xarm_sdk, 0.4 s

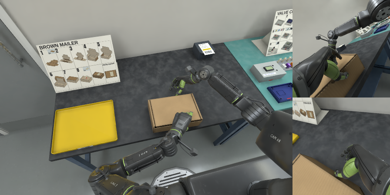R 578 -47 59, -34 59 -73, 94 13 -32, 34, tips 14 13 124, 15 80 125, 6 44 74, -10 40 66, -21 40 60. L 369 -52 91, 39 -49 -78, -62 49 -61, 34, tips 16 -13 125, 15 -80 126, 6 -43 74, -10 -41 66, -21 -39 59. Base. Camera 76 234 848, 53 -12 -84, -23 -97 -1
right.set_servo_cartesian([577.6, -46.9, 59.5, -156.1, -36.9, 83.2])
right.set_gripper_position(302)
right.move_thumb(14.4, 13.0, 124.4)
right.move_index(15.0, 80.5, 125.4)
right.move_middle(6.3, 43.7, 74.2)
right.move_ring(-9.7, 40.0, 65.9)
right.move_little(-21.1, 39.5, 59.6)
left.set_servo_cartesian([369.4, -51.9, 91.3, -141.9, -6.4, -133.7])
left.set_gripper_position(301)
left.move_thumb(16.3, -12.8, 124.7)
left.move_index(15.2, -80.4, 125.6)
left.move_middle(5.8, -43.0, 73.8)
left.move_ring(-9.9, -40.5, 65.7)
left.move_little(-21.3, -38.7, 59.2)
base.move(0.0, 0.0, 0.0)

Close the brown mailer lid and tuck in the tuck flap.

right.set_servo_cartesian([577.6, -47.0, 59.5, -156.1, -36.9, 83.2])
right.set_gripper_position(300)
right.move_thumb(14.5, 12.6, 124.4)
right.move_middle(6.3, 43.8, 73.6)
right.move_ring(-9.8, 40.6, 64.9)
right.move_little(-21.8, 39.6, 59.1)
left.set_servo_cartesian([385.8, -53.1, 91.2, -141.8, -6.4, -133.7])
left.set_gripper_position(294)
left.move_thumb(15.2, -13.8, 124.7)
left.move_index(15.2, -81.0, 125.6)
left.move_middle(5.8, -43.1, 73.8)
left.move_ring(-9.9, -40.5, 64.8)
left.move_little(-21.1, -38.6, 59.2)
